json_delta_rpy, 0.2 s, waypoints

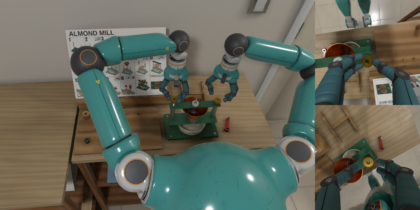R 406 -110 211, 1 0 -100, -52 -85 0, 42, tips 0 -30 145, 12 29 147, -12 29 147. L 407 70 206, -17 1 -99, 19 98 -2, 21, tips 0 20 145, 12 -17 146, -12 -17 146. Base. Camera -191 207 890, 63 -8 -77, -9 -100 2

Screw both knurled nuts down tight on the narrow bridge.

{"right": {"position": {"x": 0.0, "y": 0.0, "z": -26.0}, "rotation": {"roll": -0.1, "pitch": 0.0, "yaw": -0.2}, "thumb": {"thumb_x": 0.0, "thumb_y": 0.5, "thumb_z": 0.2}, "index": {"index_x": 0.0, "index_y": 0.1, "index_z": -0.1}, "middle": {"middle_x": 0.0, "middle_y": 1.1, "middle_z": 0.0}}, "left": {"position": {"x": 0.0, "y": 0.0, "z": -20.0}, "rotation": {"roll": -0.8, "pitch": -0.3, "yaw": 0.0}, "grip": 0.05, "thumb": {"thumb_x": 0.0, "thumb_y": -13.8, "thumb_z": -5.1}, "index": {"index_x": 0.0, "index_y": 11.7, "index_z": -4.0}, "middle": {"middle_x": 0.0, "middle_y": 11.6, "middle_z": -3.9}}, "base": {"forward": -0.5, "left": -0.2, "turn_left": 0.0}}
